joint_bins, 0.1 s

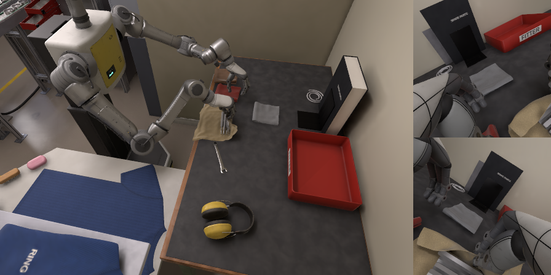R joints 38 16 -33 106 5 -83 45, 708 -70 984, 24 10 -96, 97 7 25, 0, tips 17 44 135, 25 53 135, 7 53 136, -11 51 131. L joints 50 30 -39 100 35 -83 56, 726 86 997, -2 -21 -98, -100 7 1, 50, tips 13 -18 134, 25 -83 135, 6 -83 135, -11 -85 131. Torso joints 753. Base. Camera 761 -887 1820, -12 61 -78, 98 19 -1

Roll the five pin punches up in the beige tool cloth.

125 129 127 131 125 130 128 0 128 128 127 128 128 128 128 128 128 128 128 128 128 128 128 128 128 128 128 122 128 128 128 128 128 128 128 128 128 128 128 128 128 128 128 128
